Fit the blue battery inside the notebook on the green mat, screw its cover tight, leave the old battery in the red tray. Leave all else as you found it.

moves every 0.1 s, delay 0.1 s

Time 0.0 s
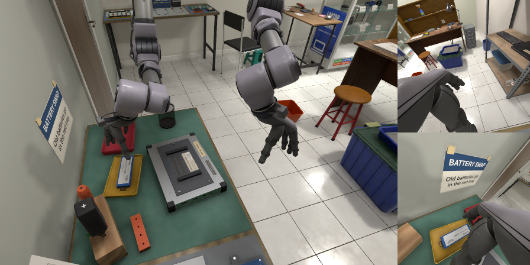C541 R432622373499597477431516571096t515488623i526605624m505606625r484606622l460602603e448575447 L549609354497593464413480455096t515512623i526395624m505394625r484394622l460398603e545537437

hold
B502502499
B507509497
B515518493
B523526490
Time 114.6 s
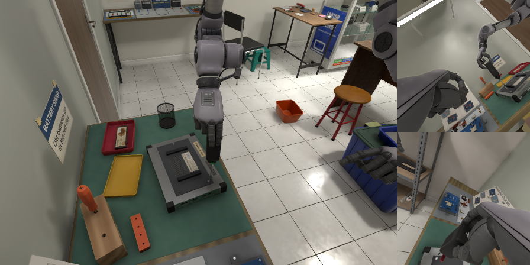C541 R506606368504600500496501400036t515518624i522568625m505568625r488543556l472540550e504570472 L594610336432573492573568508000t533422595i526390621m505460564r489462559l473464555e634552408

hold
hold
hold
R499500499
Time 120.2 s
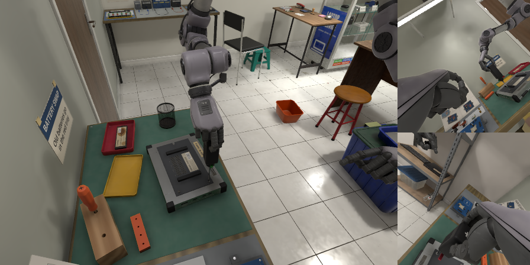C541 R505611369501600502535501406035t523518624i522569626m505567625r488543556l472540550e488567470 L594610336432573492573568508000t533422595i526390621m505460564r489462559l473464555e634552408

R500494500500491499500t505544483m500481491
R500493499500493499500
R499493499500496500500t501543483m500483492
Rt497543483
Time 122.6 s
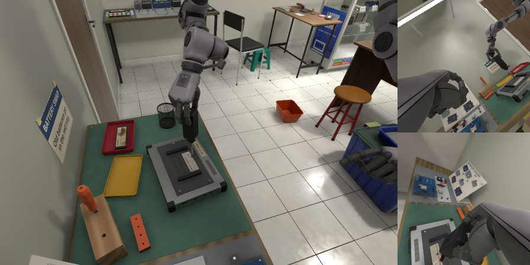C541 R487604391503600500450501414036t514518624i522568626m505569626r488543556l472540550e490558495 L593610336432573492572568508000t533422595i526390621m505460564r489462559l473464555e634552408

R488499515500520500500
R487499515501520500500
R487499516501520500500
R488500515500519500500
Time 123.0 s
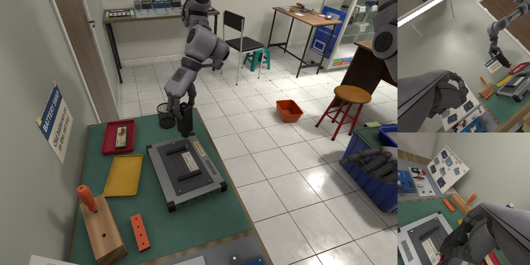C541 R482604398503600499426502432036t514518624i522568626m505569626r488543556l472540550e491556497 L594610336432573492573568508000t533422595i526390621m505460564r489462559l473464555e634552408

R487499515500519500500
R487499515500520500500
R487499515500520500500
R488500516501520500500
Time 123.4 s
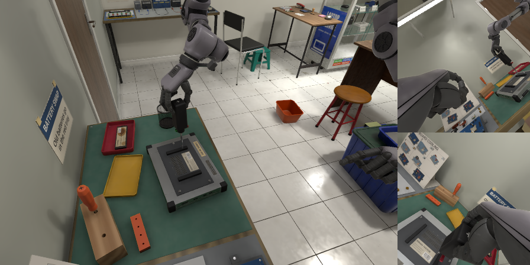C541 R476605404503600497410502456036t514518624i522568626m505569626r488543556l472540550e490555499 L594610336432573492573568508000t533422595i526390621m505460564r489462559l473464555e634552408

R488499516501520500500
R488499515500519500500
R487499514500519501500
R488499514501519501500
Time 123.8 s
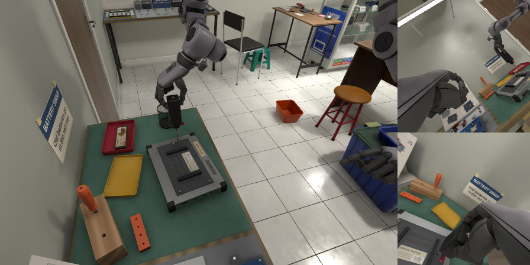C541 R471605411502600497401502484036t514518624i522568626m505569626r488543556l472540550e487554499 L593610336432573492572568508000t533422595i526390621m505460564r489462559l473464555e634552408

R489499513501518500500
R492503509500512500500
R495507506500507500500
R498506503
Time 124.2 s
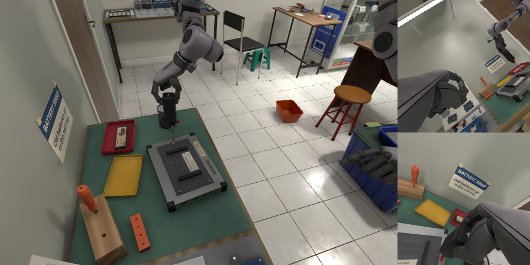C541 R468606416502600496400502504036t514518624i522568626m505569626r488543556l472540550e484553498 L593610336432573492573568508000t533422595i526390621m505460564r489462559l473464555e634552408

hold
hold
hold
hold
hold
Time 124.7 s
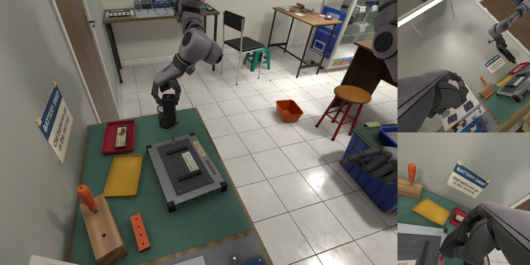C541 R467607416502600497400502504036t514518624i522568626m505569626r488543556l472540550e484553498 L594610336432573492573568508000t533422595i526390621m505460564r489462559l473464555e634552408

R501501500501503500500
R501503501501505501500t506543484m500478490
R501504501
R500505501
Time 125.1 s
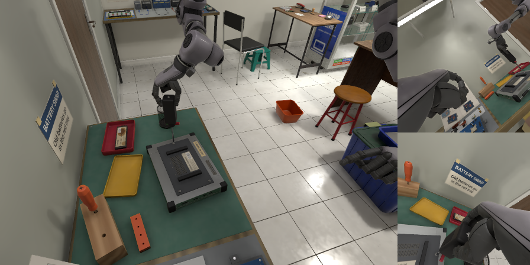C541 R468609416501600497400501509036t515518624i522568626m505569626r488543556l472540550e486555497 L594610336432573492573568508000t533422595i526390621m505460564r489462559l473464555e634552408

R500505500
R502505500
R503506501
R503507502
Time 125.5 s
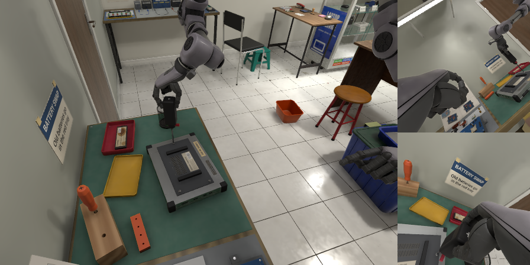C541 R468610416500600497400500509036t515518624i522568625m505568625r488543556l472540550e488555497 L593610336432573492572568508000t533422595i526390621m505460564r489462559l473464555e634552408

R502508502
hold
hold
hold
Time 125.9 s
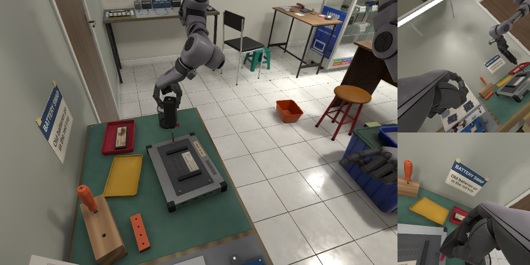C541 R468610416500600497400500509035t515518624i522568625m505568625r488543556l472540550e489556497 L593610336432573492572568508000t533422595i526390621m505460564r489462559l473464555e634552408

R502508502
hold
hold
hold
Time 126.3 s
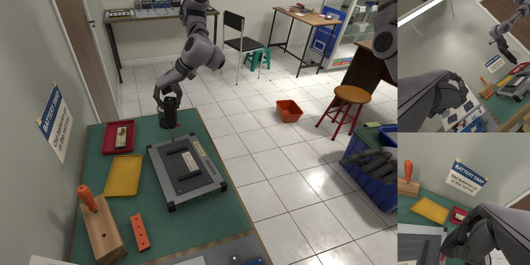C541 R468610416500600497400500509035t515518624i522568625m505568625r488543556l472540550e489556497 L593610336432573492572568508000t533422595i526390621m505460564r489462559l473464555e634552408

hold
hold
R501508503
R500508504
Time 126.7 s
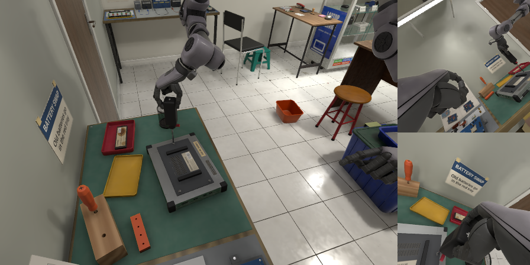C541 R468611416500600497400500509035t515518624i522568625m505568625r488543556l472540550e489556497 L593610336432573492572568508000t533422595i526390621m505460564r489462559l473464555e634552408

hold
hold
hold
hold
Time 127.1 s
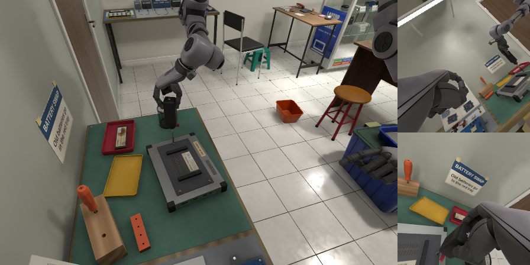C541 R468611416500600497400500509035t515518624i522568625m505568625r488543556l472540550e489555498 L593610336432573492572568508000t533422595i526390621m505460564r489462559l473464555e634552408

hold
R501508502
hold
hold
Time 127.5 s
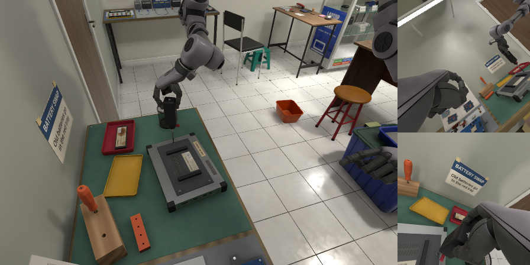C541 R468611416500600497400500508036t515518624i522568625m505568625r488543556l472540550e489555497 L593610336432573492572568508000t533422595i526390621m505460564r489462559l473464555e634552408

hold
Ri498480493
Rt515544484i499482494m500477490
Rt520545484i499484494
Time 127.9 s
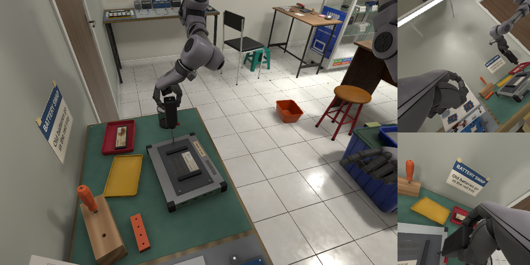C541 R468611416500600497400500507035t503517623i522564624m505569625r488543556l472540550e489555498 L593610336432573492572568508000t533422595i526390621m505460564r489462559l473464555e634552408

hold
Rt521545483
Rt522546483
hold
Rt523546482
hold
Rt524547482
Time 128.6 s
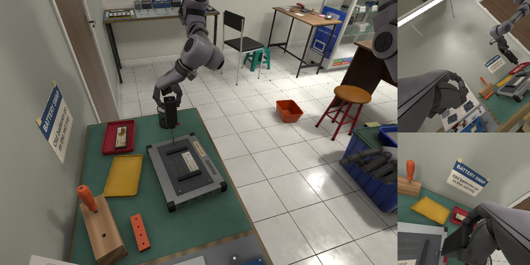C541 R468611416500600497400500506035t506517623i522564624m505569625r488543556l472540550e489555498 L593610336432573492572568508000t533422595i526390621m505460564r489462559l473464555e634552408

hold
hold
hold
hold
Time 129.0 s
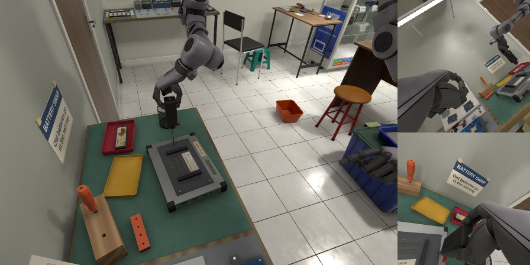C541 R468611416500600497400500505036t508516624i522565624m505569625r488543556l472540550e489555498 L593610336432573492572568508000t533422595i526390621m505460564r489462559l473464555e634552408

hold
hold
Rt519547482i498482494
R501504501501501500500 L501500500
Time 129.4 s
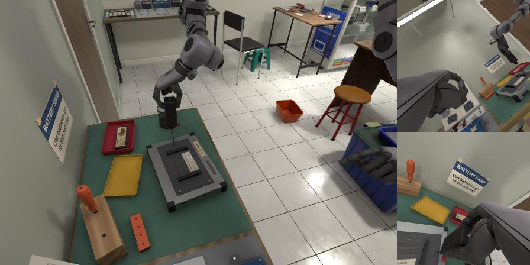C541 R468611416500600497400501506036t511516624i522566625m505569625r488543556l472540550e488555498 L593610336432573492572568508000t533422595i526390621m505460564r489462559l473464555e634552408

R500500500500495500500
R500498499500489500500
R500497499500486500500t517546481i498480493
R500496498500485500500
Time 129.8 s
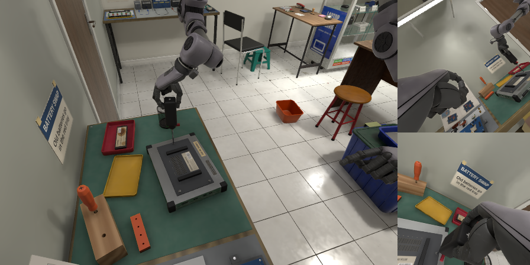C541 R468611417501600498400501492036t518517625i522567625m505568625r488543556l472540550e485551502 L594610336432573492573568508000t533422595i526390621m505460564r489462559l473464555e634552408

R500496498499485500500t511545482i498478492m500480491
R500495498499487500500
R500494499500488500500t504544483
R500494499500490500500
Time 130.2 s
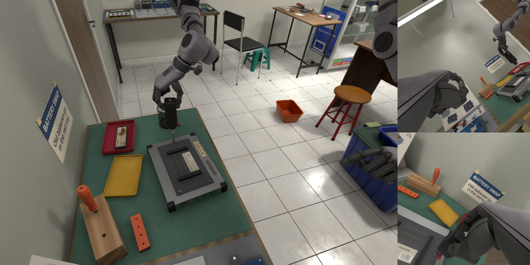C541 R468611416501600498404500471034t526518624i522568625m505565625r488543556l472540550e482546505 L594610336432573492573568508000t533422595i526390621m505460564r489462559l473464555e634552408

R499494499499491499500t498543483i498476491m500483492
R499498500500494499500
R500499501500497500500t494543483m500485492
R501499500
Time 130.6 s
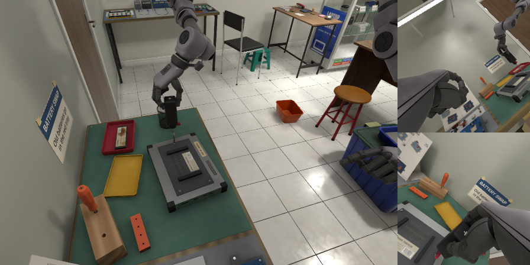C541 R468609416502600498409501458034t528518624i522569625m505564625r488543556l472540550e476541507 L593610336432573492572568508000t533422595i526390621m505460564r489462559l473464555e634552407

Rt495543484
hold
R500495499t497543483m500482491
R500487498
